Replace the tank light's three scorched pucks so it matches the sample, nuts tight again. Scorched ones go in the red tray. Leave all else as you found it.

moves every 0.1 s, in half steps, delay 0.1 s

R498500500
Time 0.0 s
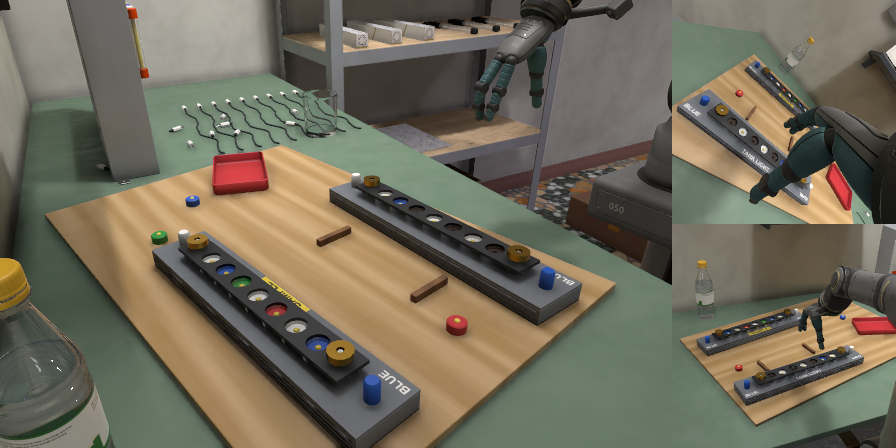C528 R559548423500600500415500447081t513490603i518589604m503590605e653487462

B501496499
B505485495
B510470490
B514457486
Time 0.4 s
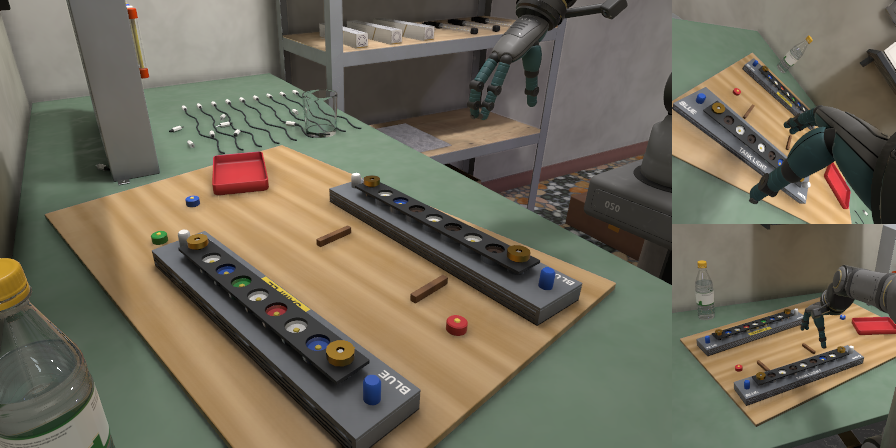C528 R556547426500600500415500448081t513490603i518589604m503590605e652487464

B517447483
B518443482
B518443482
B516448483
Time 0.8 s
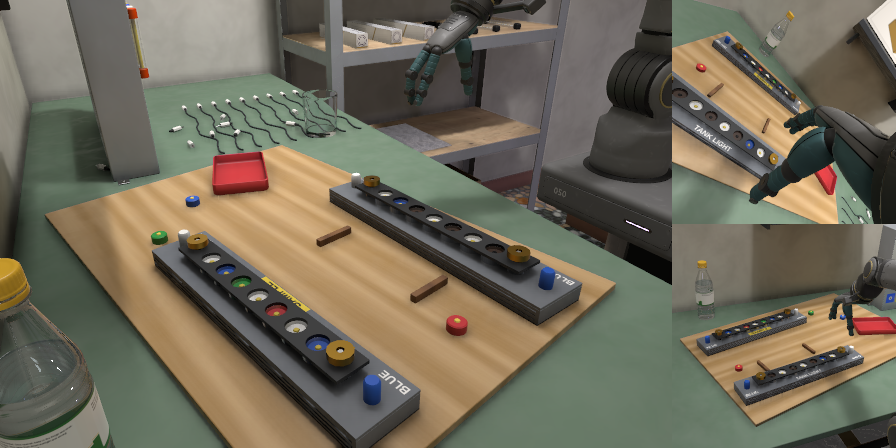C528 R537548446500600500412500452081t513490603i518589604m503590605e635487478

B513457486
B509470490
B505485495
hold
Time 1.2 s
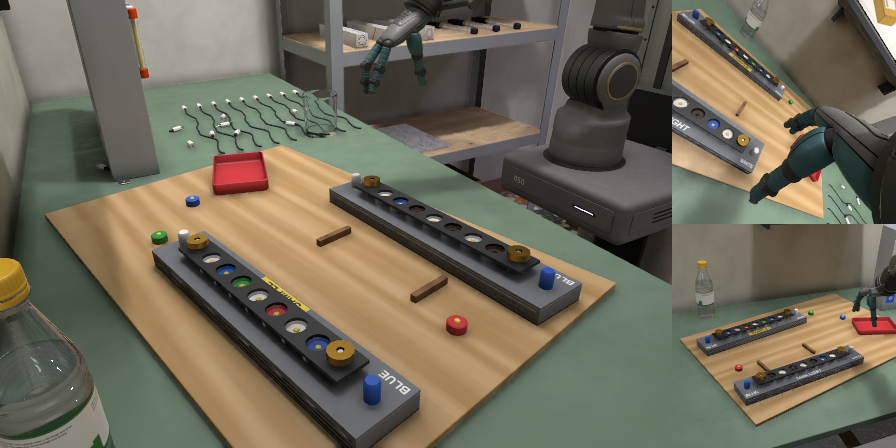C528 R523548463500600500411500455081t513490603i518589604m503590605e622487492

hold
hold
hold
R505506484500512500500t500501501i500499501m500498500
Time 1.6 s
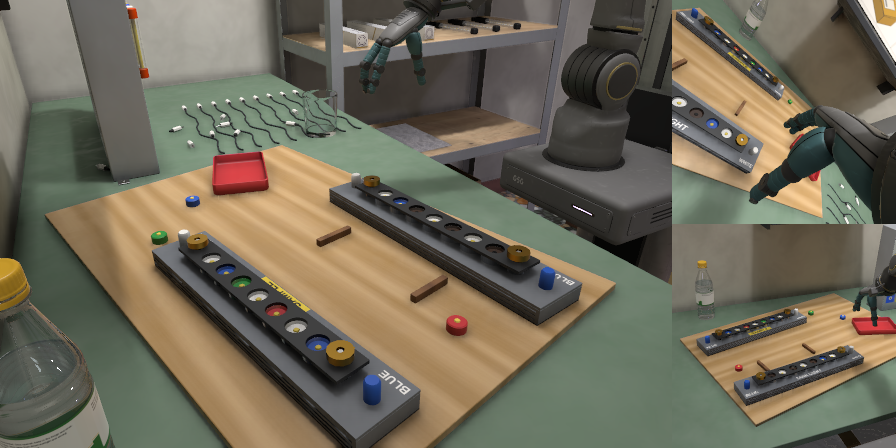C528 R523548462500600500411500455081t513490603i518589604m503590605e621487492

R514512463500526500500t500507501i500493501m500493500
R528520434500540500500t500511501i500488501m500488500
R537528414500546500500t500515501i500490500m500488500
R544534397500552500500t500512500i500494499m500488500
